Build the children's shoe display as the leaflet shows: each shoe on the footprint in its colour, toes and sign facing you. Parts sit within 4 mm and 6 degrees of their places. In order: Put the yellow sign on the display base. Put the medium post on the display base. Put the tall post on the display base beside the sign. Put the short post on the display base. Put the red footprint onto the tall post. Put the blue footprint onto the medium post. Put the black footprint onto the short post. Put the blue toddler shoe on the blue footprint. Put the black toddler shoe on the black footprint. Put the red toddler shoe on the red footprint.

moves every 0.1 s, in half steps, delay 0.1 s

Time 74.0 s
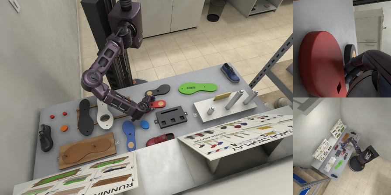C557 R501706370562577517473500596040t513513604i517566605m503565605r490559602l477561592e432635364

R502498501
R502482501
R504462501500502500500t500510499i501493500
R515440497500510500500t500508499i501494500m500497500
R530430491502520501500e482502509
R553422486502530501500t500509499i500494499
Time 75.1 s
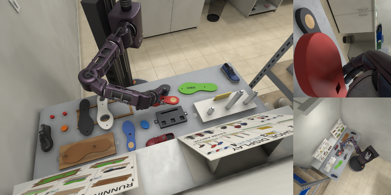C557 R519680365562578497506499600040t512513605i517566605m503564605r490559602l477561592e432633364

R598436497502542501500t500512498
R601438499500542500500
R605442500499540502500
R607446501497540500500
R610452504497542500500
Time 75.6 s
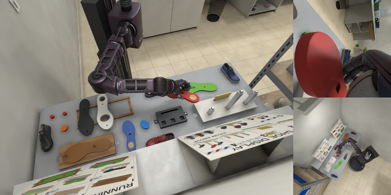C557 R543664363556579476540499592040t513513604i517566605m503564605r490559602l477561592e446631359

R610454504497542500500
R611458505497542500500e604480502
R613462504497542497500
R616468503497540497500
R616474503496540499500
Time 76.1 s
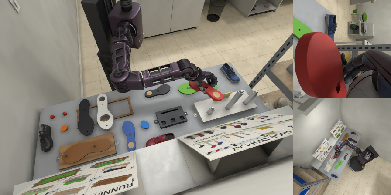C557 R574652363542579456572500569040t512513604i517566605m503564605r490559602l477561592e478626359

R617480499494542498500
R616486496494542498500
R611494489495540496500
R601502486497536497500e608488567
R575510483497528497500
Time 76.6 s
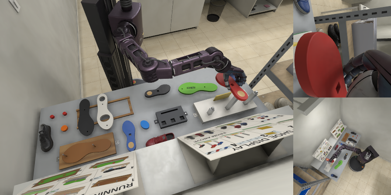C557 R599648361527578443590500544040t512513604i517566605m503564605r490559602l477561592e502623369

R547508486496520499500
R520506491496510499500
R504502495
hold
hold
